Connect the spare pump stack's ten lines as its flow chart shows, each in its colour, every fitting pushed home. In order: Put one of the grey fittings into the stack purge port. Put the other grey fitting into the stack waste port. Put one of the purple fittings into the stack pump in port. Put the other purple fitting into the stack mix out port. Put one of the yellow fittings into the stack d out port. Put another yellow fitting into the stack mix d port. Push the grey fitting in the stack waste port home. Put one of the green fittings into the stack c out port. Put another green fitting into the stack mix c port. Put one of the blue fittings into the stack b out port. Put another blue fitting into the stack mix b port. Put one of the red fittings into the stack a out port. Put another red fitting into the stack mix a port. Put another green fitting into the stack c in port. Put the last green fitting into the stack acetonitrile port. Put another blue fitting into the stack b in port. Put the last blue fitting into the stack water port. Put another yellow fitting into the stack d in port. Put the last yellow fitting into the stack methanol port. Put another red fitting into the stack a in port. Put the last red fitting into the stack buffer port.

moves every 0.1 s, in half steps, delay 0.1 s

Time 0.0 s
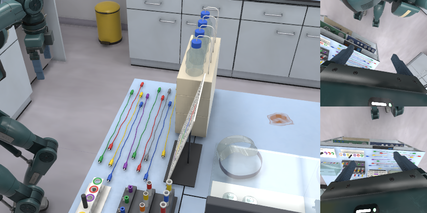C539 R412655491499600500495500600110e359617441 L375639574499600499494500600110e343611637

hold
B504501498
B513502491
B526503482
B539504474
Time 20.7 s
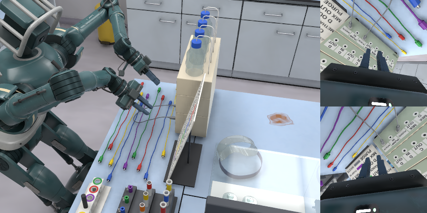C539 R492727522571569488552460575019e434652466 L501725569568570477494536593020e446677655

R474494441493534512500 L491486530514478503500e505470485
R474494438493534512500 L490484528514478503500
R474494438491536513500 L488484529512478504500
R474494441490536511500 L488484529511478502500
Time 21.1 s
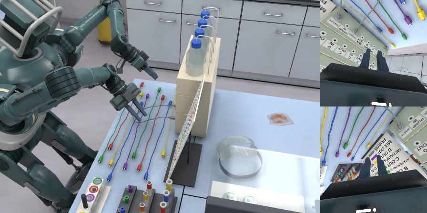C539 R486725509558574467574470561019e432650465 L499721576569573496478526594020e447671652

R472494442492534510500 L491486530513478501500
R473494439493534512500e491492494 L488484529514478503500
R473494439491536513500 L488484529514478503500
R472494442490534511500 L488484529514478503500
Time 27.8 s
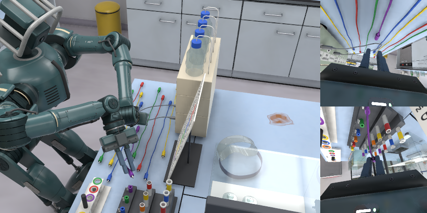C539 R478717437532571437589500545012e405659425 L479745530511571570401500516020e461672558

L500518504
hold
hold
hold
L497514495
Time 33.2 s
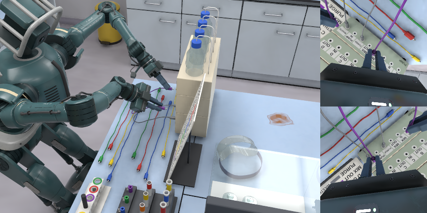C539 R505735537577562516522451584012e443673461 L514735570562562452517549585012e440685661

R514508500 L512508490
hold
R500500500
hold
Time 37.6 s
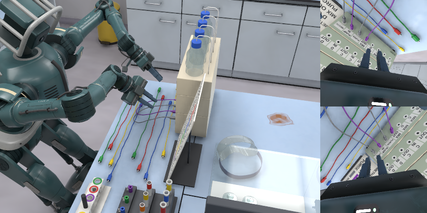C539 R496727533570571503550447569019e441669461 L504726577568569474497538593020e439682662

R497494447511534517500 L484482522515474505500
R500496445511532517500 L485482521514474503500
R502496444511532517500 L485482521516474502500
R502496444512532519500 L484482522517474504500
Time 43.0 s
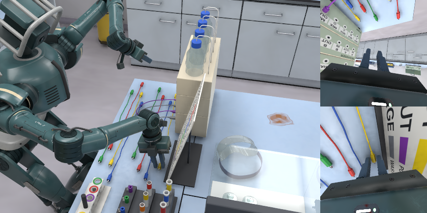C539 R502758478517598487595481477019e435688439 L491712594556570544438500578020e449660643

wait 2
R498492501
R498476501
R498468501495500503500
R498476501485500507500
R500486500478500510500
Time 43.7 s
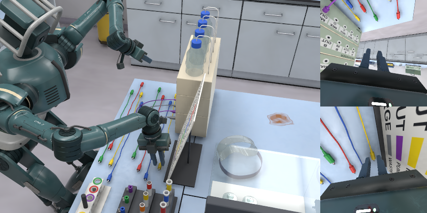C539 R501754478516598486596481477019e435686440 L491712594556570544438500578020e449660643

R500492500473498513500
R501496502469498515500
R501496502469500515500
R501496502469500515500
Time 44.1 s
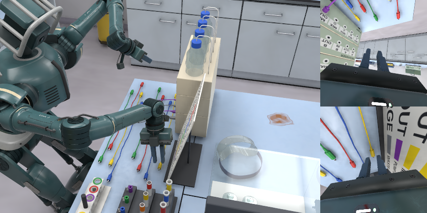C539 R501752478507594467597486482019e441684450 L491712594556570544438500578020e449660643

R501496502469498515500
R501496502469498515500
R501494502469500515500
R502494503471500514500
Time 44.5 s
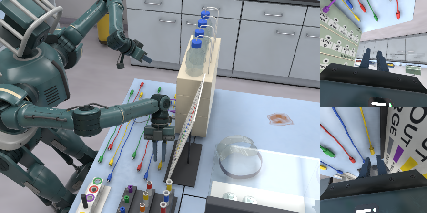C539 R502751478497584446599494485019e446685464 L491712594556570544438500578020e449660643

R502494503474498512500
R501496502481498507500
hold
R500500500498500501500
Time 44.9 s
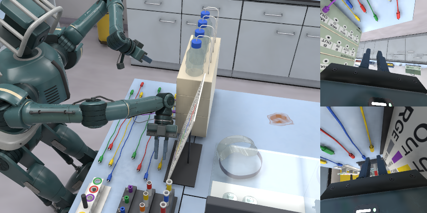C539 R502749479491572431599500486019e449687475 L491712594556570544438500578020e449660643

hold
hold
R500516500500498500503
R500530500
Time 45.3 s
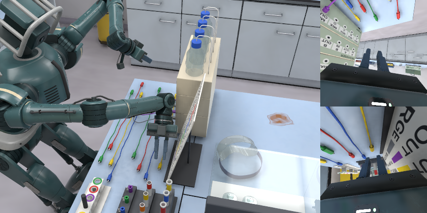C539 R502749479490571430599500486019e449688476 L491712594556570544438500578020e449660643

R501534502500498500500
R501528502
R500524500
R500520500
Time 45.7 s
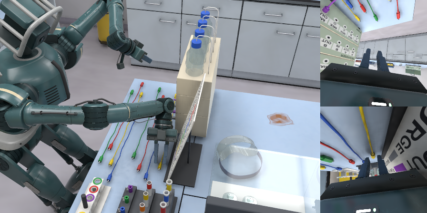C539 R502756479491571430599500487022e449691476 L491712594556571544438500578020e449660643

hold
R500504500
R500504500500500500496
hold
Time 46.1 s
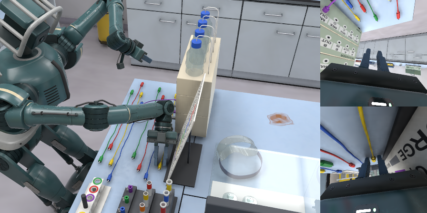C539 R502758479491571430599500487022e449693477 L490712594556570544438500578020e449660643

hold
R503504501502500499482
hold
hold
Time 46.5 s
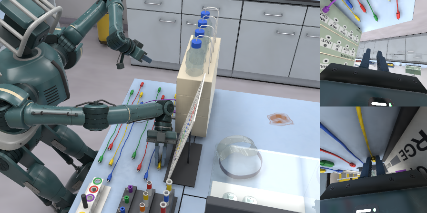C539 R502758479491571430599500487013e449693477 L490712594556570544438500578020e449660643

hold
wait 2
R503494498
R502482496
R500464493500498500500
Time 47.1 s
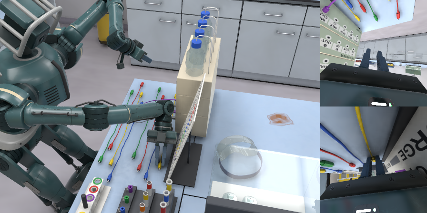C539 R502758479491571430599500487012e449693477 L491712594556570544438500578020e449660643

R498454489500496500500 L499500498
R498444478500494500500 L498502482
R496436467500492500500 L496504460
R492432455500488500500 L493504438e530472436
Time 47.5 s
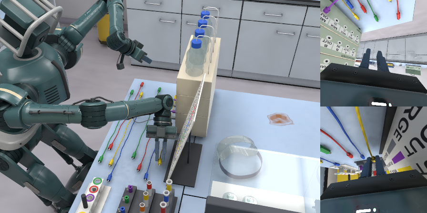C539 R502748476494571430600500491012e448686472 L490712592556571544438500578020e450659642

R491430449498484501500 L491504420e525454410
R490430444498482501500 L492506406e526456396
R492434439500482500500 L489506398e529474389
R494444432500480500500 L490508395e524484389
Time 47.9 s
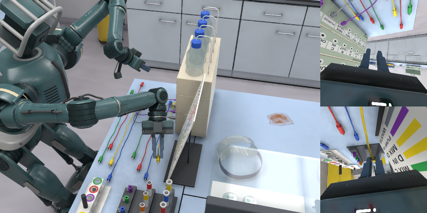C539 R500733466502571429600500502012e442674460 L489713575556570544438500578020e456651623

R497454426500476500500 L490508395e506476387
R499466420500472500500 L489508398e498482390
R500474415500470500500e442478432 L488506396e501498395
R504480417498470501500 L492508398e500512400
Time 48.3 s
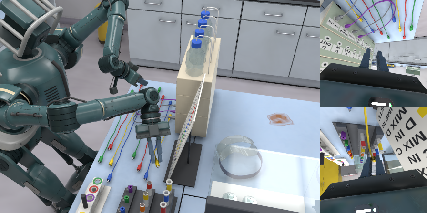C539 R499722449515571431598500521012e432666444 L486715552555570545437500578020e459647597

R504482424497472499500 L494510402500498500500e496518405
R503486441499476498500 L501514416500494500500
R503490465500482500500 L510518434500488500500
R506494487500490500500 L525522458500480500500
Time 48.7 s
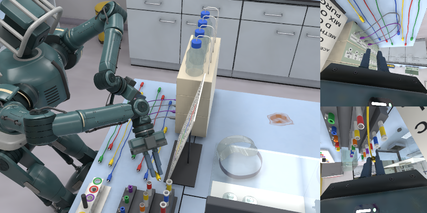C539 R500719433529570435591500541012e420664432 L484717531554570546435500576020e458651576

R504498500500496500500 L536528475499472498500
L542532485499466498500
L544532491498466501500
L546532494500464500500
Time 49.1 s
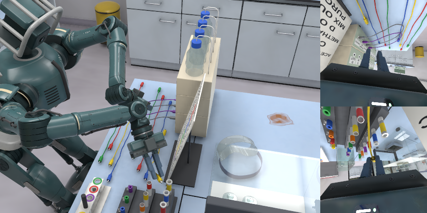C539 R501718431532571437589500545012e418665430 L491723524543570556421500561020e459661564

L548532493500464500500
R500500500 L545534492500466500500
L539536494499470498500
L531538499501478497500
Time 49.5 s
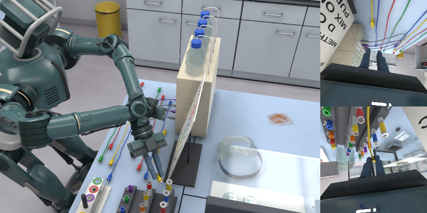C539 R501718431532571437589500545012e418665431 L501730522526571566407499537020e459675554

L522538500501486497500e494564475
L517542504499490498500e501570487
Re500498500 L512552511500492500500
L509554513
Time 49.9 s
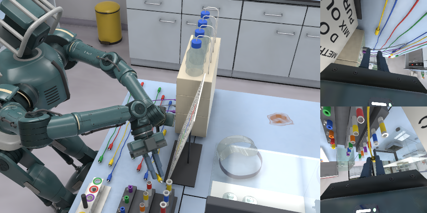C539 R500718431532571437589500545012e418665431 L507739522517571569403500524020e458690548

L504544509
L502532506
L502514503
hold
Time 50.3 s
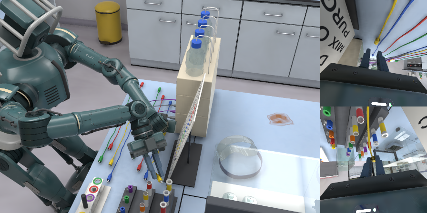C539 R501718431532571437589500545012e418664431 L508749524516570569403500523020e459696548

hold
hold
R502500503 L501498502 B500499500
R503500508 L502498506 B500497500
R503500512 L503500512 B500494500
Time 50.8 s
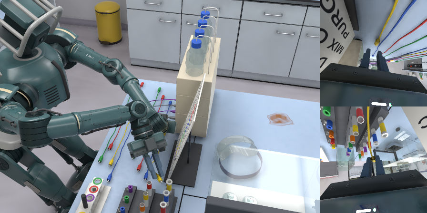C539 R501718432532571437589500545012e418664431 L508749524516571569403500523020e459696548

R504500517 L504500517 B500492499
R505500523 L504500521e522496531 B500490499
R507500526 L505500526e523494535 B500488499
R508500528500498500500 L507502529 B500486500
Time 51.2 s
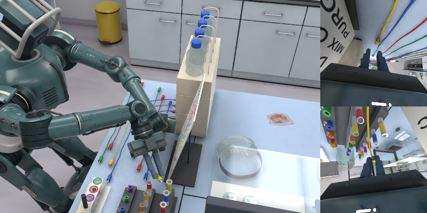C539 R501718432532571437589500545012e419664429 L508749524516571569403500523020e462694550

R507500529 L507500529 B500485499
R508500531 L505500530500498500500 B499485499
R509500532 L506500532 B499485499
R508500531 L506500532 B500486499
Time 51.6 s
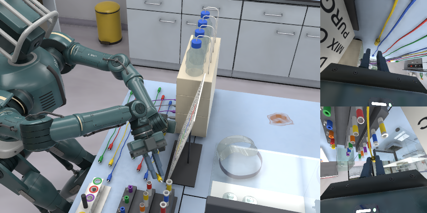C539 R501718432532571437589500546012e421663426 L508749524516570569403500523020e465692551

R508500528 L507500529 B501487499
R507500526 L507500526 B500488499
R505500523 L505500523 B500489500
R504500517 L502498518 B500491500
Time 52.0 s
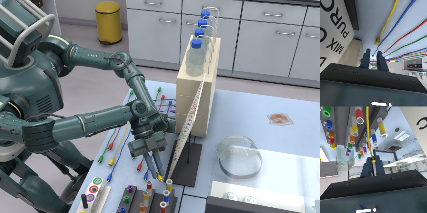C539 R501718432532570437589500545012e423663425 L508749525516571569403500523020e466690552

R503500512 L503500512 B500494500
R503500508 L503500508 B500496499
L500500504
hold
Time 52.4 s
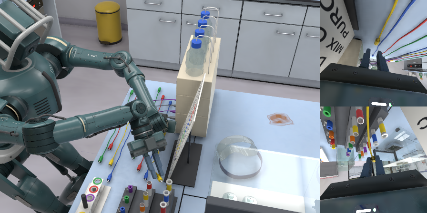C539 R501718432532570437589500545012e423663423 L508749525516570569403500523020e467689551

hold
hold
hold
L496514498
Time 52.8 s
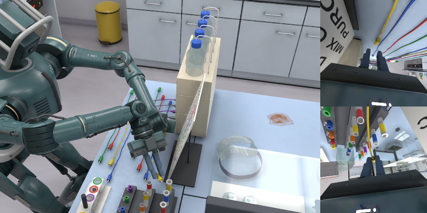C539 R501718432532571437589500545012e423663423 L508749525516570569403500523020e467689551

L492528495500502500500
L494532494
L498526497
L505518497
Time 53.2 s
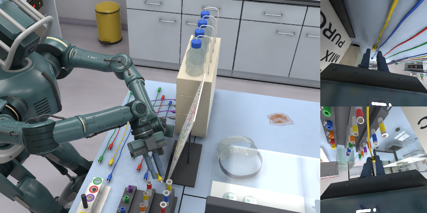C539 R501718432532570437589500545012e423663423 L507755524517570569403500524020e467692551

L508512495
L506510494
L502510496
L500508500
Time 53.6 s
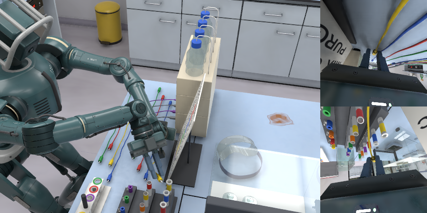C539 R501718432532570437589500545012e423663423 L508757523517570569403500524020e466694548

hold
hold
L500504500498500501496
hold
hold
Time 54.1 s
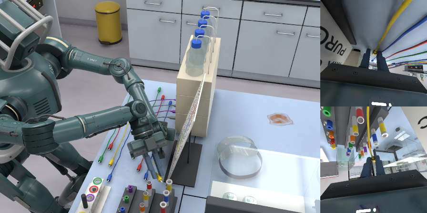C539 R501718432532570437589500545012e423663423 L508758523517570569403500524016e466695548

L498504501500500500484
hold
hold
hold
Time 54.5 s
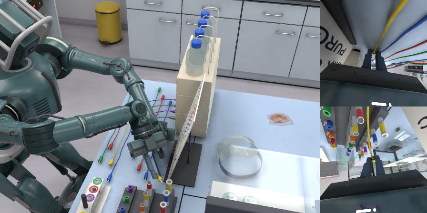C539 R501718432532570437589500545012e423663423 L508758523517570569403500524012e466695548

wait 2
R501500502502496499500 L498498494
R499498503505490497500 L497488488
R498494504509484492500 L496472483
R494492506511478491500 L495460482
R489492509512476492500 L494452487499504498500
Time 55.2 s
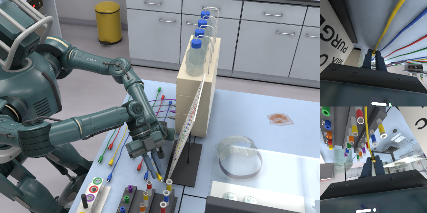C539 R501717432539572442586495551012e420663420 L507755520517571569403500524012e465694547

R483492514513476491500 L493450497497508499500e504454517
R472492520511478491500 L488454508494512499500e506438532
R465492523509480492500 L483460514493518497500
R460492526508482495500 L477466520492526495500
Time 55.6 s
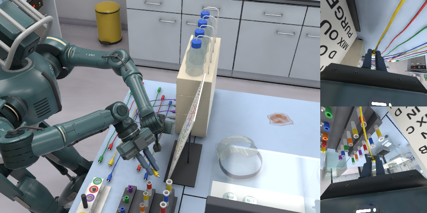C539 R497715435553573457574485565012e411663411 L505744519522572566404502530012e465684550

R457494530508486495500 L474468522490530495500
R456496531507488496500 L470470524490530495500
R456494531507486496500 L470472524490532495500
R455494529507486496500 L470472524490532495500
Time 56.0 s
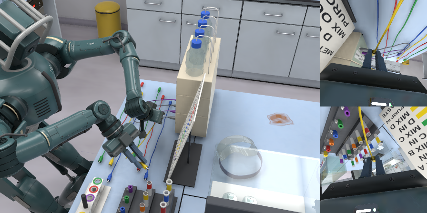C539 R487714442561573468565477572012e403664405 L500737524538575554413509549012e467672565

R455494529507486496500 L469472522490532495500
R458494527507488496500 L470474519491530494500
R463496524507490496500e472500490 L473476517492526495500
R470498519505490497500 L478480514493520497500
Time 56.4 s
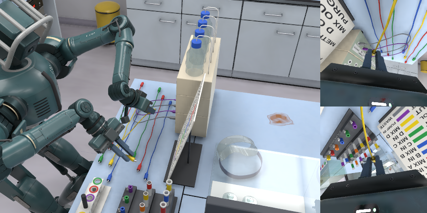C539 R477712448566572478557471577012e396666400 L493731529553576537428517567012e465664580

R479498516 L486486511496514498500
R490500506502498499500 L493494504497508499500
R497500502
hold
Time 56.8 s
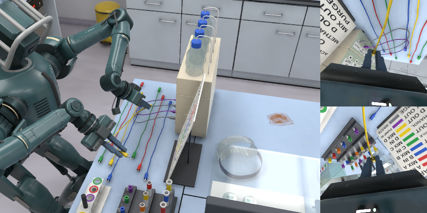C539 R473712452569571483552468579012e392666399 L490728531558576527437521575012e463662588

hold
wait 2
L503500501
hold
hold
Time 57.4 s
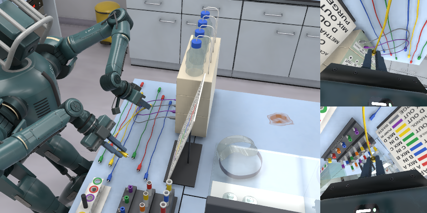C539 R472712452569571483552468579012e392666399 L490728531558577527437521575012e463662588

hold
B500502500
B500508500
B500517499
B500524499
